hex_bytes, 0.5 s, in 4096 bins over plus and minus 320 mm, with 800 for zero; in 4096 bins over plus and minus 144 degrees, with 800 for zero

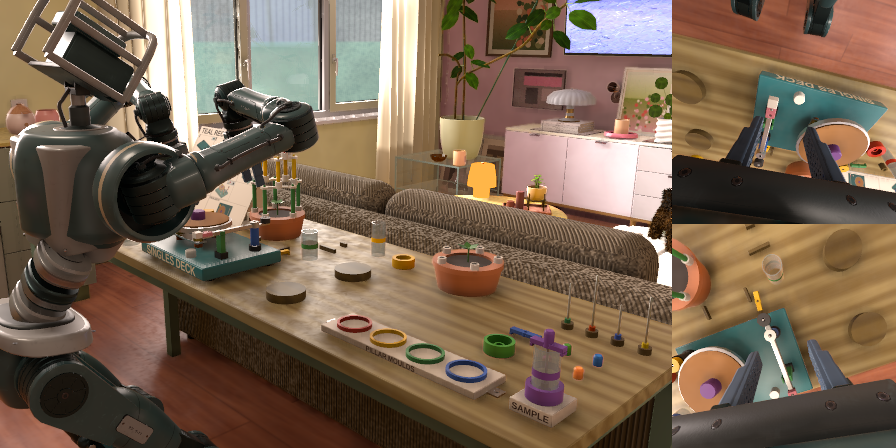R -200 331 1632, 20 97 13, 56 0 -83, 56. L -362 350 1553, 19 97 17, -68 0 73, 50. Base. Camera 562, 0 26 96, 100 0 0

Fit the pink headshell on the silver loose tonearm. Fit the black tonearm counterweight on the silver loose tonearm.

829A197578008008005CA77F9877148008008005E3800800800
